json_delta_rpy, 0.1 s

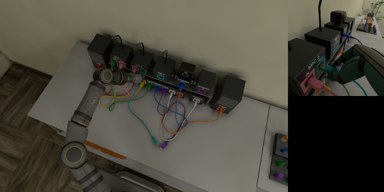R 620 152 149, 63 3 -78, 4 -100 0, 2, tips 12 29 104, 14 49 105, 5 38 53. Base. Camera 163 -66 1000, 39 17 -91, 38 -93 -1

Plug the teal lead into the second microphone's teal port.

{"arm": {"position": {"x": -1.8, "y": 0.2, "z": 0.3}, "grip": 0.00}}
